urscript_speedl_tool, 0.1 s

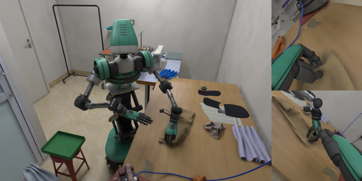R -1 775 864, 22 98 -1, 97 -22 -6, 30, tips 56 104 74, 27 144 97, 4 154 102, -18 145 98, -40 123 85. L 220 911 851, -1 100 -1, 43 1 90, 13, tips 15 -31 125, 24 -59 126, 7 -59 126, -10 -40 66, -22 -39 60. Base. Camera 1731, -1 51 86, 100 1 0

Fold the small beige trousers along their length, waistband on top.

speedl(in_tool([0.000, 0.000, 0.000, 0.00, 0.00, 0.00]), a=5) # right
rq_move(177) # right
set_thumb([0.000, 0.000, 0.000]) # right
set_index([0.000, 0.000, 0.000]) # right
set_middle([0.000, 0.000, 0.000]) # right
set_ring([0.000, 0.000, 0.000]) # right
set_little([0.000, 0.000, 0.000]) # right
speedl(in_tool([-0.002, 0.002, -0.002, 0.00, 0.00, 0.00]), a=5) # left
rq_move(249) # left
set_thumb([0.000, 0.000, 0.000]) # left
set_index([0.000, 0.000, 0.000]) # left
set_middle([0.009, 0.018, -0.006]) # left
set_ring([0.000, 0.000, 0.000]) # left
set_little([0.000, 0.000, 0.000]) # left
set_base([0.000, 0.000, 0.00])
